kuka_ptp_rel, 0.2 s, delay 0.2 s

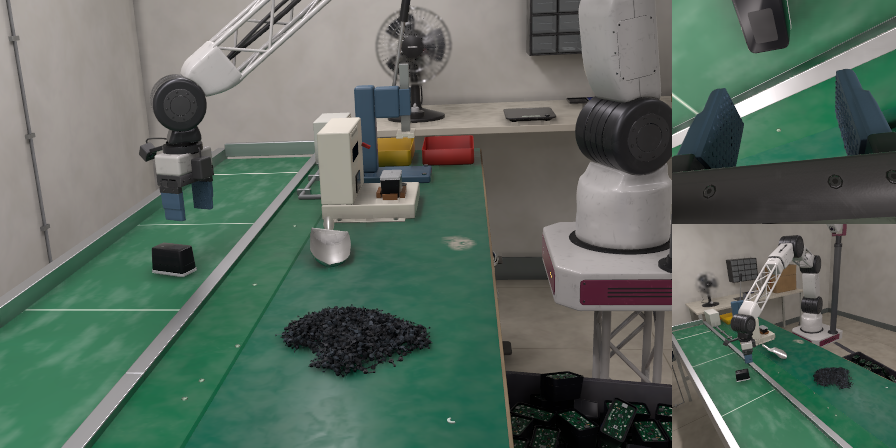R joints -24 7 51 68 0 54 44, 832 362 118, 0 0 -100, -34 -94 0, 70. Camera 343 1723 479, 16 -95 -28, -99 -15 -6

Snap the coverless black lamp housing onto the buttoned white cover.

; hold
